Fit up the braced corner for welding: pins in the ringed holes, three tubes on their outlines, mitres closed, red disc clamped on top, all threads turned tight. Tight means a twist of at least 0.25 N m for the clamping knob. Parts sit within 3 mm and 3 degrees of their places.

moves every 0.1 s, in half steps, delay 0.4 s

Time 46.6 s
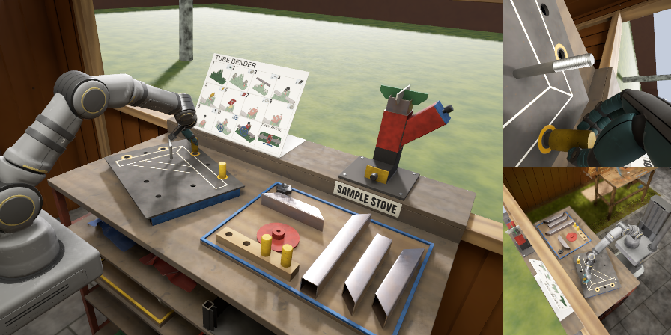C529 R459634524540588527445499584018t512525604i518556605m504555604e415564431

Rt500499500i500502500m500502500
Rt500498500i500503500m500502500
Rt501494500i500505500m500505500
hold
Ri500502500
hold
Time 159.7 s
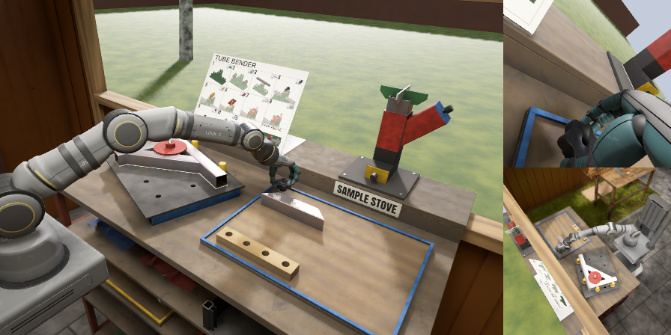C529 R532638473510599505590489542042t513512604i518566605m503567605e435578424

R407430540498470499500
R401446542497468501500
R396462544499466502500
R389480546499464502500
R385492549499462502500
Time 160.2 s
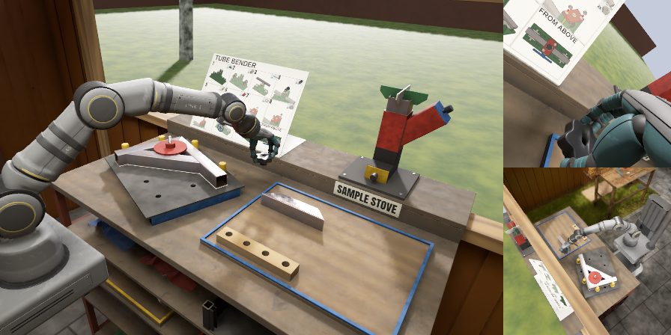C529 R513619481509599506580489560042t513512604i518566605m503567605e423562419

R383498551499462502500
R384500549499462502500
R386500548497462501500
R385502549497462501500
R385506549499464502500
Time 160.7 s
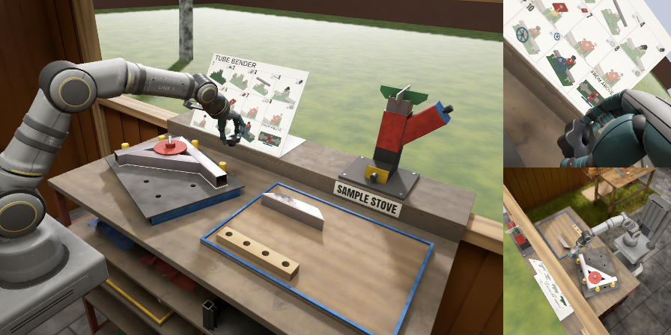C529 R487613493506600507559490580042t513512604i518566605m503567605e413554415

R385508549500464500500
R391510545500466500500
R402510542500468500500
R427508531499476502500
R452506520499484502500
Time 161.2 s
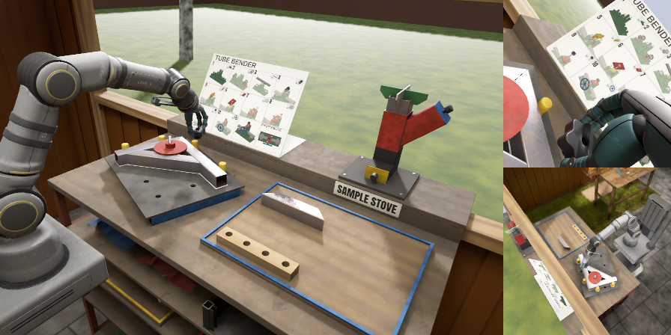C529 R460614505504600508532492594042t513512604i518566605m503567605e408551413

R476502509500492500500
R492500504500496500500
R500500500
hold
hold
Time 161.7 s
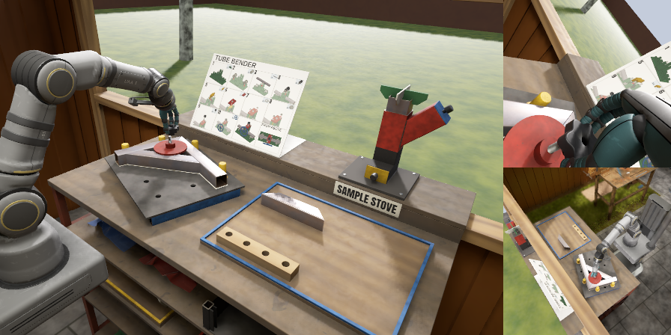C529 R441616513502600508512492599042t513512604i518566605m503567605e406551415

hold
hold
R504500499
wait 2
R501498498
hold
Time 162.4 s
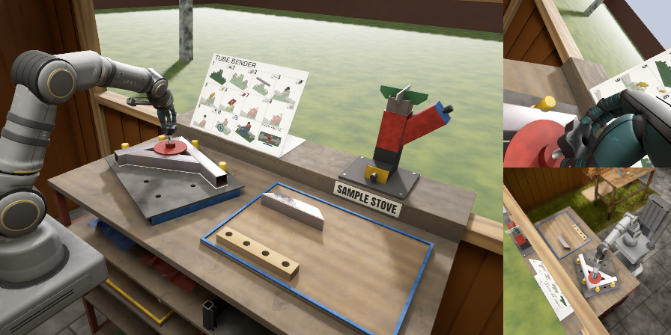C529 R440616513502600508511492599042t513512604i518566605m503567605e406551415

hold
R502502501
R501504503497500501500
R499510502
R500514500t499514498i499491499m501494499
R501514498
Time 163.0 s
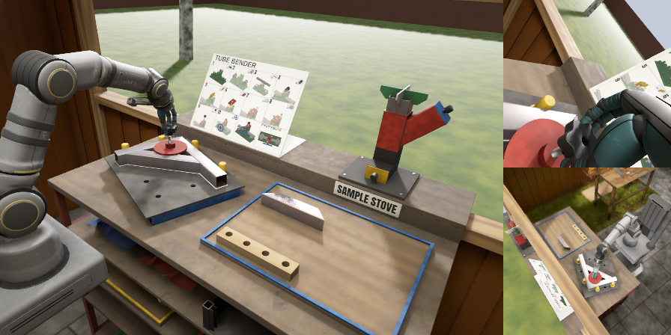C529 R441616513502600508511492599042t513512604i518566605m503567605e406551415

R503510499
hold
hold
hold
R500506500
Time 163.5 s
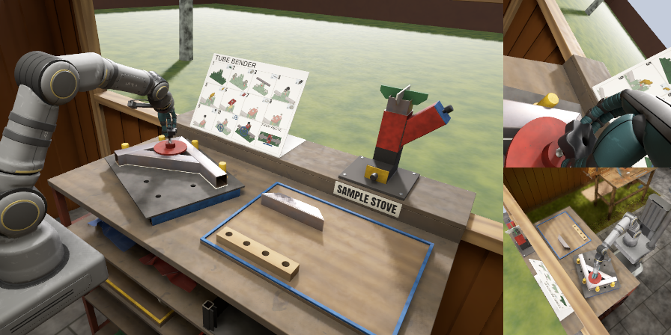C529 R441619513502600507511493599042t512512604i518566605m504567605e407552416

R500512500501500498500t501514498
R501516498
R501516498501506496500
R500512500499536497500
R500508500498568499500
R500506500498588499500
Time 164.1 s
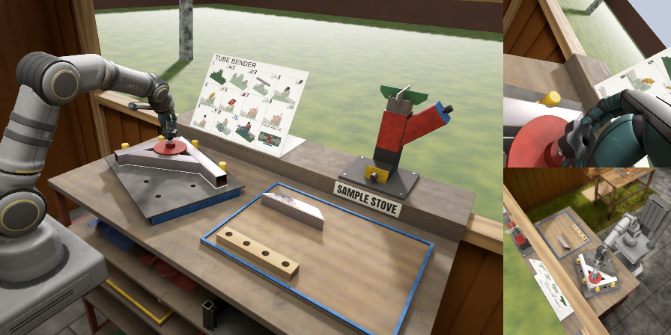C529 R441621513502600507511493599042t512512604i518566605m504567605e407552416

R502506501500594500500
R502504501498598499500t502513498i499490499
R504504501498612499500
R506502502499626497500e431566589
R506502502499636496500
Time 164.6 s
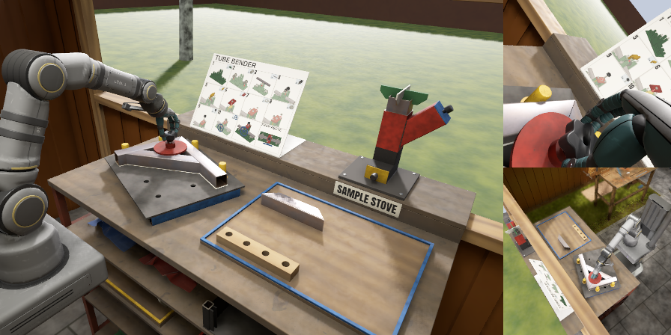C529 R440622514506600505551493586042t512512604i518566605m504567605e394551421

R505500504499634496500
R504502501499610497500
R502502501500582500500t502515498i499493499m500496500
R502502501500564500500
R500502500500546500500
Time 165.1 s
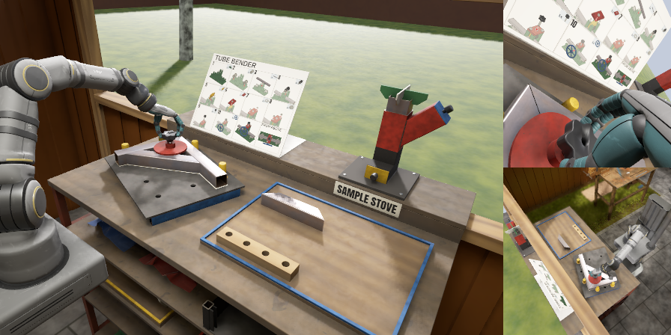C529 R441622514507600498599493507042t513511604i518565605m504566605e382567441

R501502498499526502500
hold
hold
R500502500500500500500
Rt502511499i500494499m500496499
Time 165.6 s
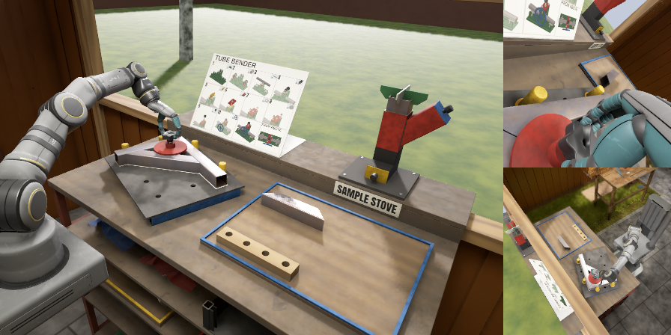C529 R441622514506600494587492451042t511511604i517566605m504566605e394587453

Rt501504500i500498500m500499500
Rt500499500i500501500m500501500
Rt500499500m500501500
Rt500498500i500502500m500502500
Rt500497500i500502500m500502500
Rt500496500i500503500m500503500
Rt500497500
R503498499500498500500t500499500i500502500
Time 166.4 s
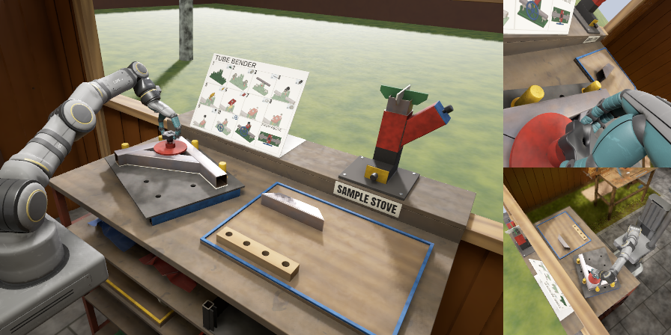C529 R441622514505600493586492449045t512510604i517568605m503568605e395589453

R503498499502480501500
R501498498501460503500t500501500
R497498495503440505500
R499498496503414505500
R501498496502388507500
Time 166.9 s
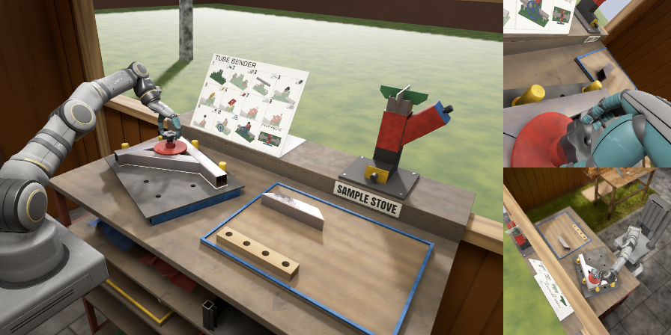C529 R441623514505600494587492451052t512506604i517571605m503571605e393586452

R499500496499372508500
R499502496499370508500
R499502496498376508500
R501498496498382508500
R503496497498386506500
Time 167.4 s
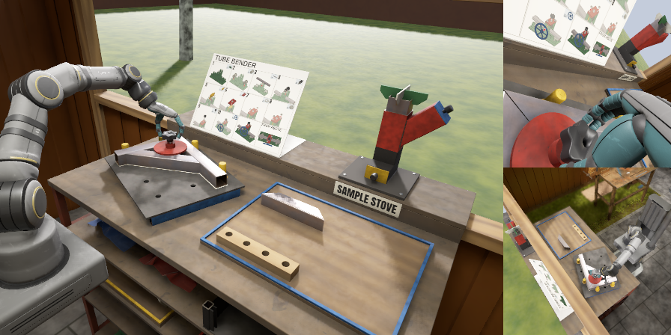C529 R441622514503600498599497514051t512507604i517571605m503571605e384561435

R504496499498386506500
R504496499494382504500
R504496501494376504500
R504496501494370504500
R504498501494368504500
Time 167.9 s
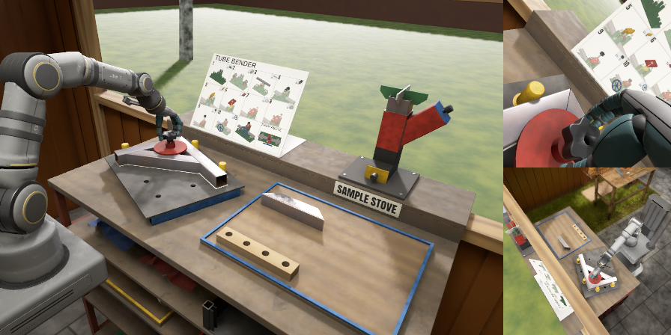C529 R440623513501600497542503591052t512507604i517571605m503571605e400553422

R504498499493378502500
R505500497496394501500
R504500495496426499500i500495500m500495500
R501502496498462499500
R501500498i500495500m500495500
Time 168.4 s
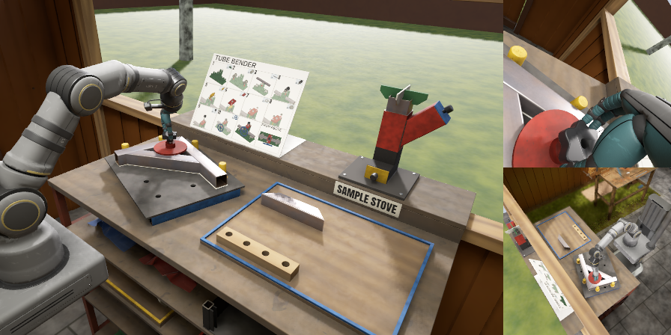C529 R440622514506600494444509583052t512507604i517571605m503571605e420567430

Ri500501500m500495500
Rt500502500i500499500m500499500
Rt501507500i500496500m500498499
Rt501512499i500492499m500497498
Rt501514499i500491499m500495499
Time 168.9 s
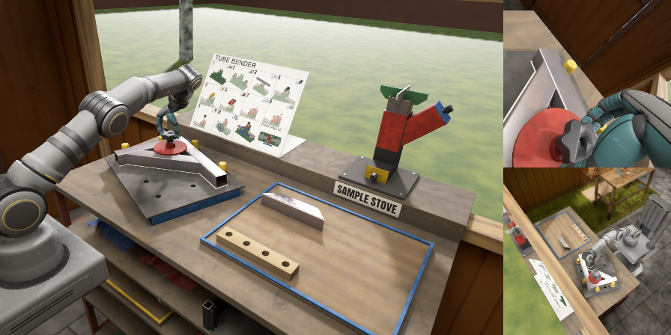C529 R441622513509599495415510552048t512507604i517568605m503567606e422578437

R501498498500516500500t501512499i500491499
R501498498500546500500t500513498i500489498m500493499
R502498501500580500500i500490499
R502500501500608500500
R502500501500626500500t502513499
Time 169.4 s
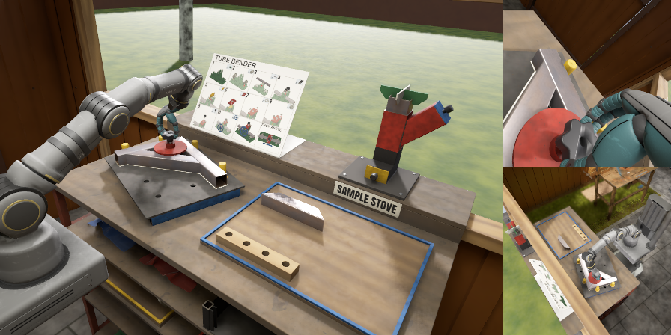C529 R441622513509599495416510554043t513511604i518567605m503566605e422577436

R504500499500634500500
R504500499500636500500
R504500499501634498500
R503500499501634498500
R503500497501634498500
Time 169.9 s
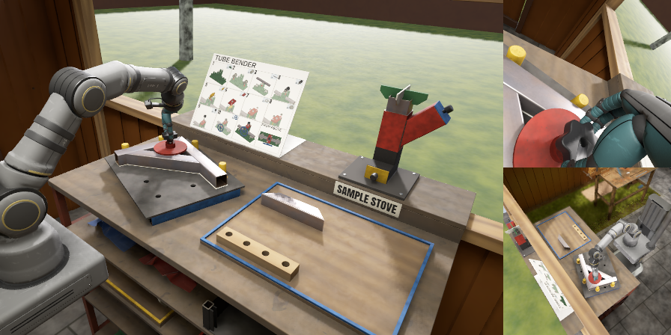C529 R441622514501599489486511598043t512511604i518566605m503566605e412558425

R503500497499636497500
R503500497499636497500
R503500499499636497500
R503498499499634497500
R503498499499624497500
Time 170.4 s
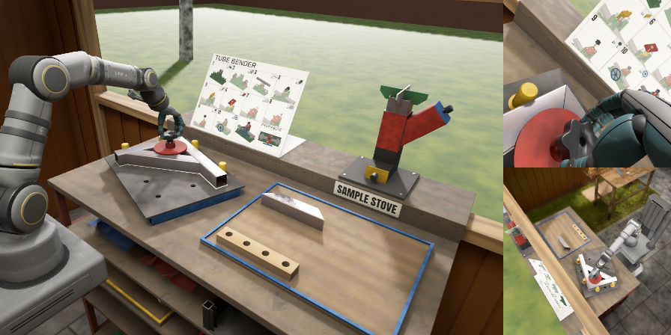C529 R441622514490599494581511558043t513511605i518566605m503566605e394556429

R501498498499608497500
R501500498498576499500
R501500498500540500500t503515498i499492499m501495499
hold
hold
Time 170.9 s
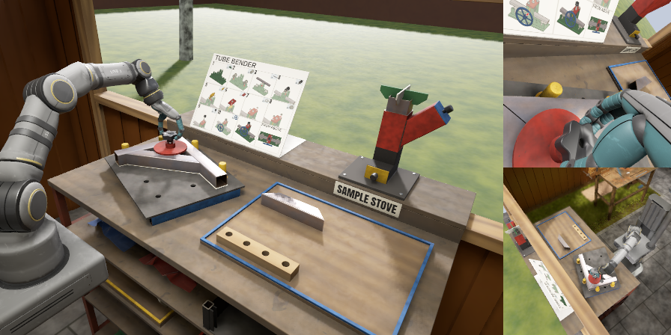C529 R442622514491599504591510459043t512510605i518565605m503565605e392574446

hold
Rt501507499i499495499m500497499
Rt499500500i500499500m500499500
Rt500499500i500501500m500501500
Rt500499500i500502500m500502500
Rt500498500i500502500m500502500
Rt500497500i500503500m500503500
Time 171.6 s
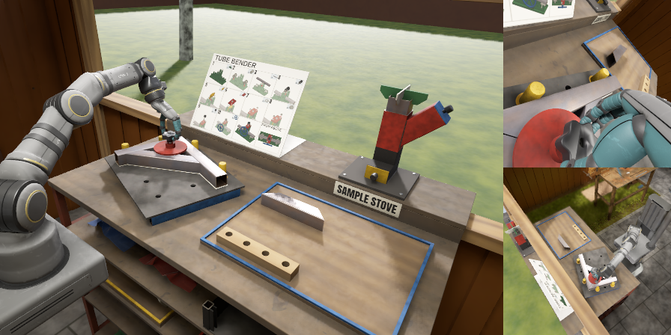C529 R441622514492599506582510444046t511509605i518567606m504567605e396581450

Ri500503500m500503500
Rt501499500i500503500m500503500
R502498501500484500500t501501500
R502498501499454502500
R500498500499420502500
R498500499500390500500
R498500499500374500500
R498500499500368500500
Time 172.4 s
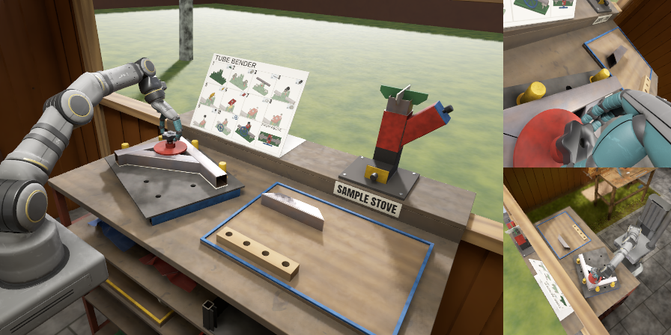C529 R442622514491599505586510450052t512507605i518571606m504571605e394577448

R500500500502366501500
R498500499502366501500
R501498498502366501500
R500498500500366500500
R502498501501366503500
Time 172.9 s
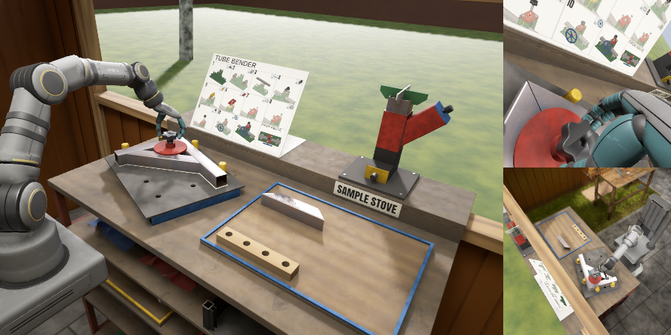C529 R441622514490599495592511539052t512507605i518571606m504571605e392557431

R502498501501366503500
R503498499501366504500
R501498498501364504500
R503498497501374504500
R503500497501392504500
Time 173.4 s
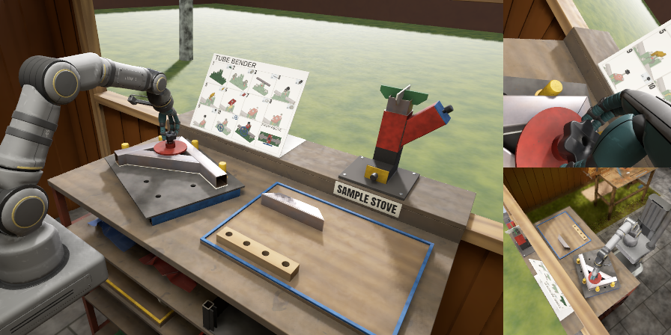C529 R440622513501599489507511599052t512507605i518571606m504571605e409557424

R503500497499426502500t501505500i500495500m500495500
R501502496499462502500i500490500
Rt500505500i500495500m500495500
Rt500499500i500501500m500495500
R503500499500500500500t500503500i500497500m500499500
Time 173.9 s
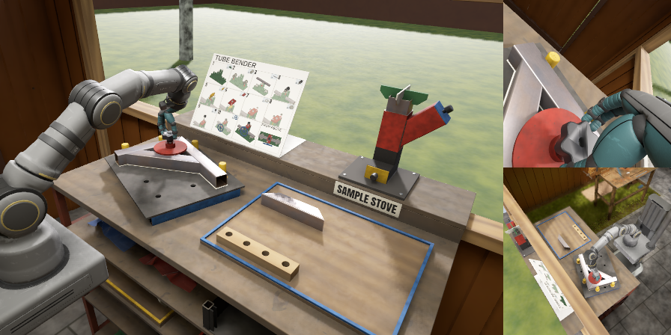C529 R441622514509599494421510560051t512507605i518571606m504571605e423576435

Rt501509499i500493499m500498499
Rt501514498i500490498m500496498
Rt501514498i499490498
R501498498500516500500t501514498i499489498m500494499
R500498500500546500500i499489499
R502498501500580500500
R502500501500608500500e450408446
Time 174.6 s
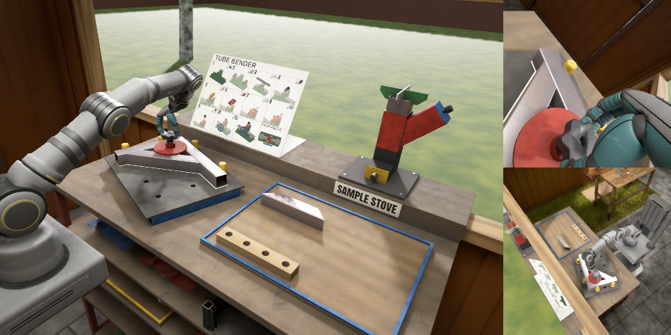C529 R441622513509599495415510552043t513511604i518567605m503567605e423578437

R502500501500626500500
R504500501501634498500
R504500499501634498500
R504500499501634498500
R504500499500634500500
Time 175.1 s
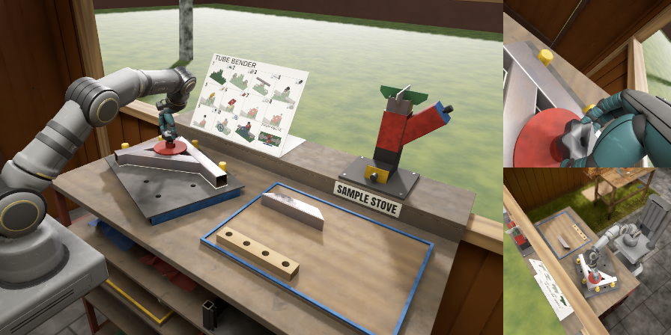C529 R441622514505599490455511589042t513511604i518566605m503566605e415561427

R504500499500634500500
R505500497499634497500
R505500497497634497500
R505498497499636497500
R503498499499636497500
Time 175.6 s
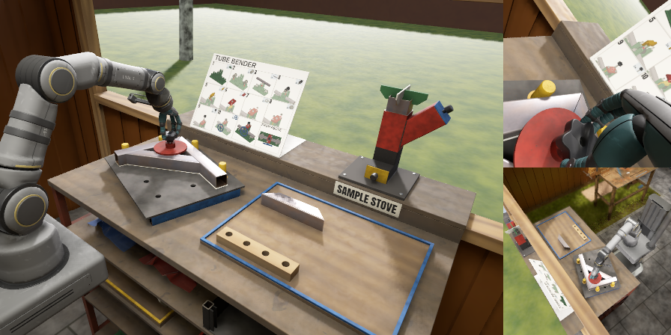C529 R441622514493599492558511581042t513511604i518566605m503566605e397555427

R501498498501626498500t499515498m500496499
R501498498501606498500
R501498498500574500500
R501500498499538502500
R501500498499514502500
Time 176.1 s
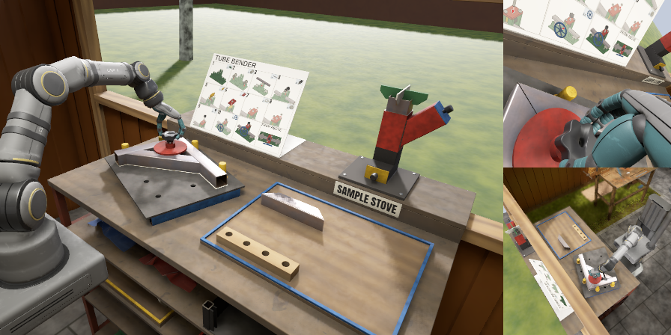C529 R441622514490599501598510485042t513510604i518565605m503565605e390570444

R501498498t503515498m501495499
hold
hold
hold
hold
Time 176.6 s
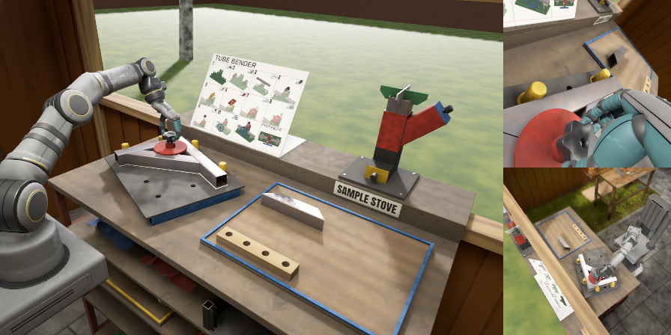C529 R441622514492599506583510445043t511511604i518566605m503566605e396581450

Rt502507500i500495500m500498500
Rt499500500i500499500m500499500
Rt500499500i500501500m500501500
Rt500499500i500501500m500502500
Rt500498500i500502500m500502500
Rt500497500i500503500m500503500
Rt500497500i500503500
Rt501499500i500503500
R503500499500484500500
R503500499500454500500
R500498500500420500500t501501500
R500498500500392500500
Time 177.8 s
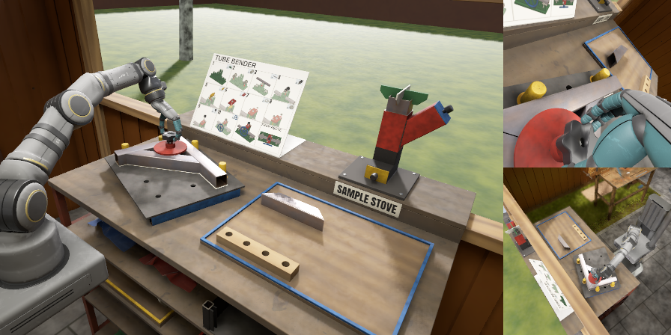C529 R441622514491599505583510445052t511507604i518571606m504571605e396581450

R500498500502374501500
R498500499502368501500
R498500499502366501500
R498500499500366500500
R500498500500366500500
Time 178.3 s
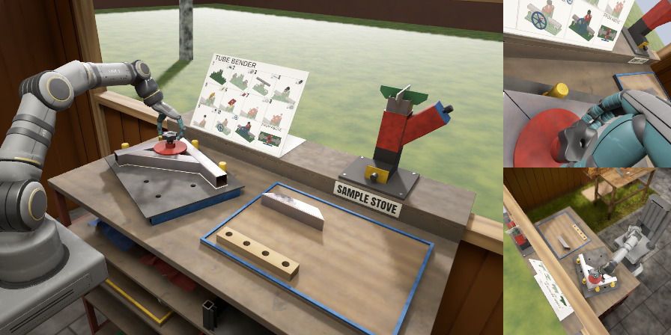C529 R441622514489599499599511507051t512507604i518572606m504571605e389563438

R500498500502366501500
R503498499501366503500
R503498499501366503500
R503498499501366504500
R503498499501366504500
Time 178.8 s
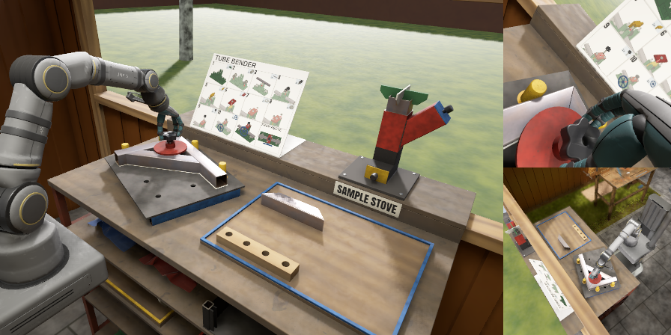C529 R440623514497599489539511592051t512507604i518572606m504571605e401554425

R503498499501376504500
R503500497501392504500
R503500497501424503500t501505500i500496500m500495500
R501502496499460502500i500490500
Rt500505500m500495500
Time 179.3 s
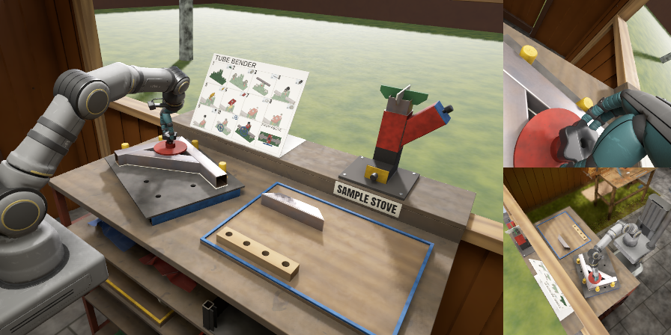C529 R441622514508599492437511577051t512507604i518572606m504571605e420567430

R501500498t500501500i500500499m500499500
Rt500506499i499499499m500499499
Rt501512499i499495499m500497499
Rt501515498i499491499m500495499
Rt501513498i500491499
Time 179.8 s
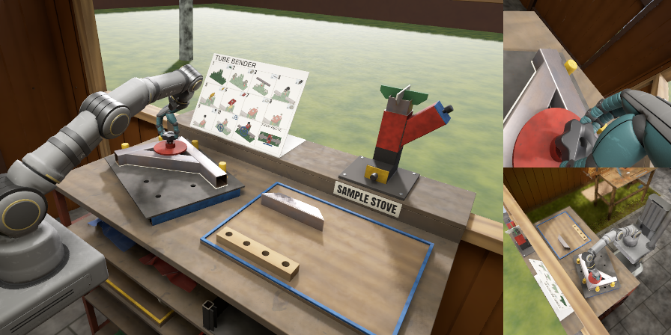C529 R441622513509599495415510551045t513510605i518567606m503567606e423578437

R500498500500516500500t500514498i500490499m500493499
R500498500500546500500
R502498501501580498500m500494499
R502500501501610498500
R502500501501626498500
R502500501500632500500
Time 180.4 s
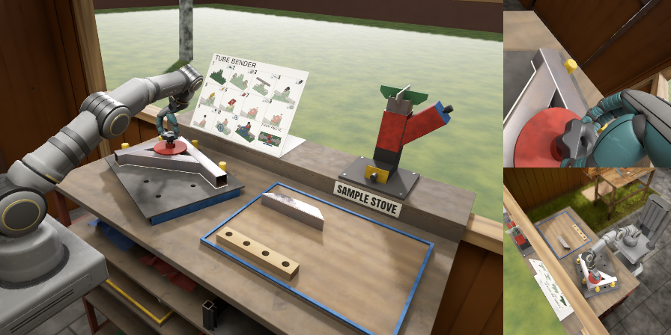C529 R441622513508599494418510557043t513512604i518567605m503566605e422574434

R504500499500634500500
R504500499500634500500
R504500499501634498500
R504500499501634498500
R504500499499634497500
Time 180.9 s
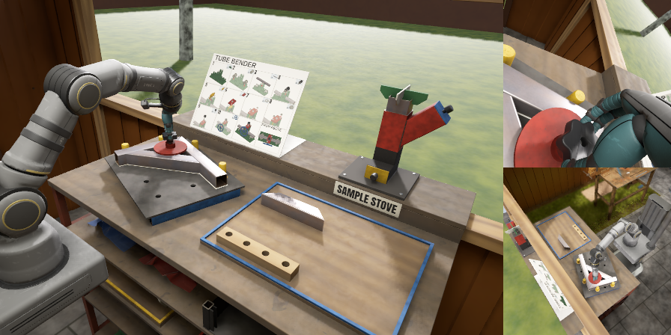C529 R441622514500599489497511599042t512512604i518567605m503567605e408556424

R505500497499634497500e441544567
R505498497499634497500
R505498497499634497500
R503498497499626497500
R503498499501608498500
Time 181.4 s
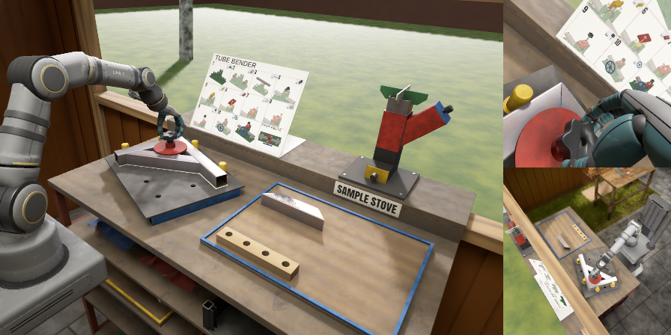C529 R441623514490599495586511549043t512511604i518567605m503566605e392558432

R501498498500576500500t503515498i499493499
R501500498499538502500
R501500498499512502500
hold
R503498499
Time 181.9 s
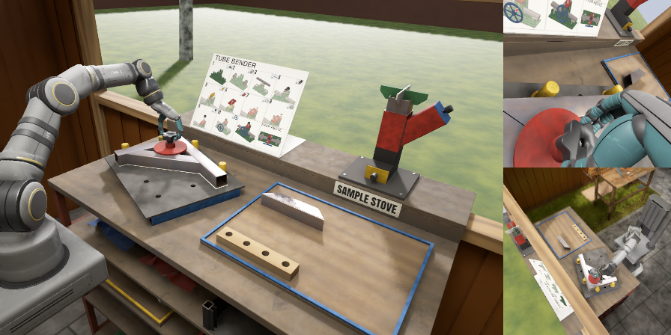C529 R441623514492600505588510454042t511511604i518566605m503566605e394578449

Rt501511499i500494499m501496499
Rt500504500i500498500m500499500
Rt500499500i500501500m500501500
Rt500499500i500501500m500501500
Rt500498500i500502500m500502500
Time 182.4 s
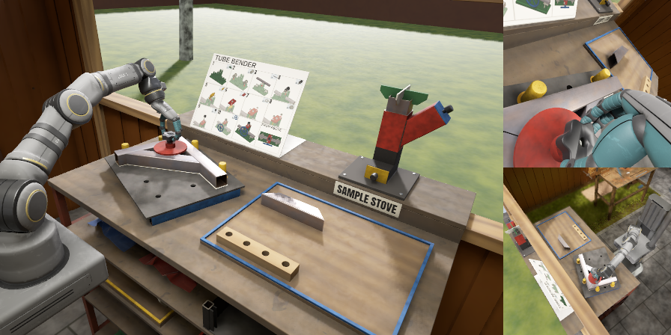C529 R441623514491599505583510446045t512509604i518567605m503567605e395580450

Rt500498500i500503500m500503500
Rt500497500i500503500m500503500
Rt500498500m500503500
R500500500500496500500t500499500
R500500500500470500500t501500500
R500498500500438500500
R501498498502404501500t500501500
R501498498502382501500t500501500
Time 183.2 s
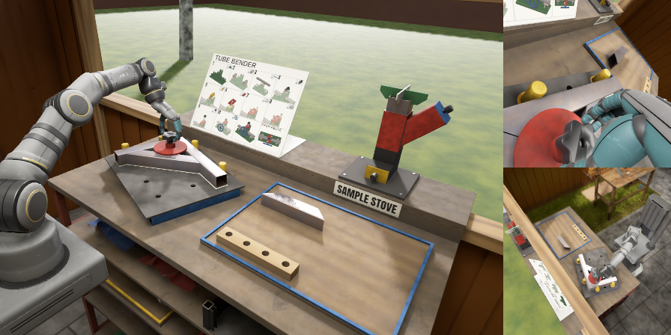C529 R441623514491599505584510446052t512506604i518571605m503571605e395580450

R500500500500370500500
R497500501500366500500
R498502499500366500500
R500500500502368501500
R500498500502368501500
